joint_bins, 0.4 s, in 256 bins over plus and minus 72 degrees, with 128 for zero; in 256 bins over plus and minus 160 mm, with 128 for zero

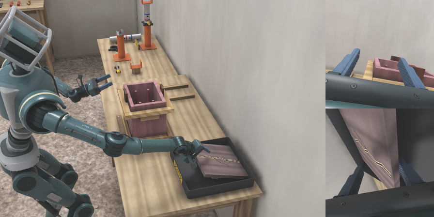R joints 65 46 -80 42 -78 29 82, 691 -456 95, 70 10 -70, -71 18 -68, 71. L joints 35 52 -74 126 -69 -60 -72, 471 132 295, 91 -25 34, -27 -96 0, 80. Torso joints 373. Base. Camera -113 -1485 1241, 41 72 -56, 87 -50 0

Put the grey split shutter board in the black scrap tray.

127 121 129 116 133 138 122 184 128 128 128 128 128 128 128 185 128 128 128 128
